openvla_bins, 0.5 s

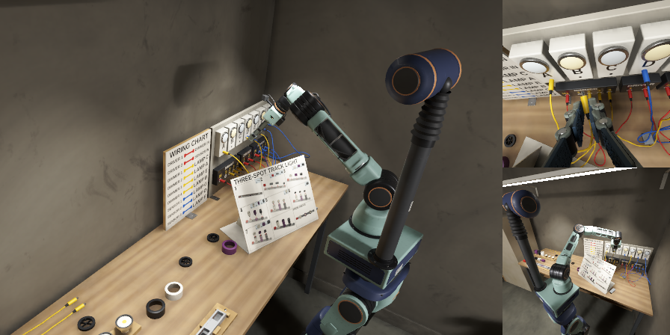R 8 -141 1781, -62 60 51, 31 -41 86, 11. Base. Camera 1036, 10 -87 -48

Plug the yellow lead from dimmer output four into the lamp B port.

126 107 159 114 164 117 0 128 128 128
